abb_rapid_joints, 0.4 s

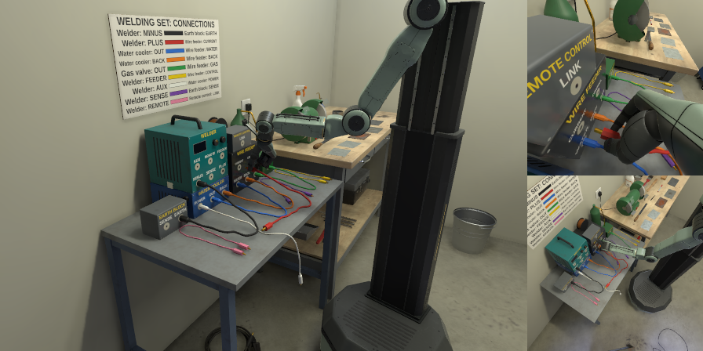R joints 60 21 72 -27 -84 125, 296 -565 929, 32 -35 -88, -95 -11 -30, 6, tips 22 38 148, 21 73 150, 8 54 76, -13 52 67. Torso joints 837. Base. Camera 1358 482 1480, -68 -63 -37, -68 73 0
MoveAbsJ [60.1,20.7,71.6,-26.9,-83.7,124.9], vmax, fine, tool0;
g_MoveTo 6.0;
Set_thumb [21.7,38.2,148.3];
Set_index [21.1,72.7,149.7];
Set_middle [8.3,53.8,75.7];
Set_ring [-13.4,52.3,67.3];
Set_torso [836.8];
Set_base [0.0,0.0,0.0];

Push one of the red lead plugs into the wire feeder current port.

MoveAbsJ [60.7,24.2,65.7,-26.8,-81.4,125.5], vmax, fine, tool0;
g_MoveTo 0.0;
Set_thumb [27.7,77.2,131.3];
Set_index [29.1,35.6,131.7];
Set_middle [8.2,53.1,76.1];
Set_ring [-13.4,51.6,67.4];
